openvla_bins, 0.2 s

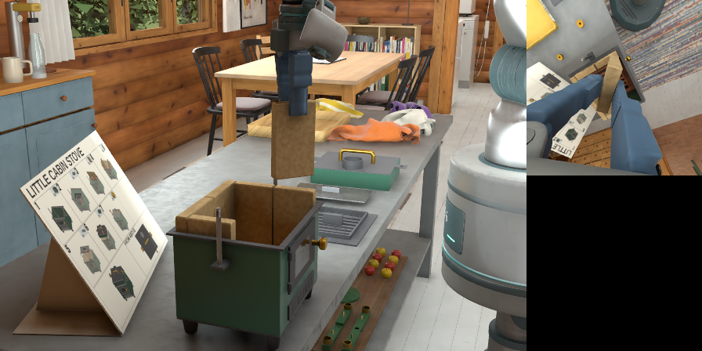R 58 -116 1143, -1 96 28, 41 26 -87, 19. Base. Camera 590, 0 -96 -29

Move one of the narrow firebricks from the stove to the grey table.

145 117 168 128 81 114 0 128 128 128
